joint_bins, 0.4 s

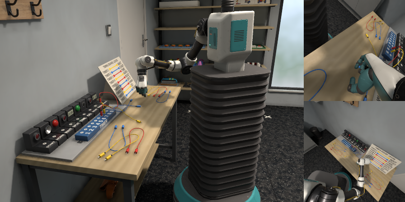R joints 6 36 106 59 -97 -53, 374 -343 788, -16 -20 -97, 36 90 -25, 17, tips 17 23 106, 17 67 108, 6 44 74, -10 40 66, -21 39 59. Torso joints 336. Base. Camera 739 1175 1307, -24 -91 -34, -96 27 -3

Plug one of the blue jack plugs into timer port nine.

170 115 70 145 93 129 30 128 131 127 128 124 127 128 128 128 128 128 128 128 128 127 128 128 128 128
